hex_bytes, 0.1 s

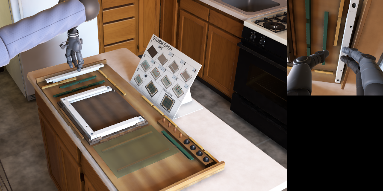R -370 1056 1932, 0 100 -1, -61 1 79, 36, tips 0 -30 177, 15 29 178, -15 28 178. Base. Camera 1150, 0 54 84, 100 -1 0

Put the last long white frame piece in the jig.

7DD84886E7F77F583BC32800800800800800800800800800800800800
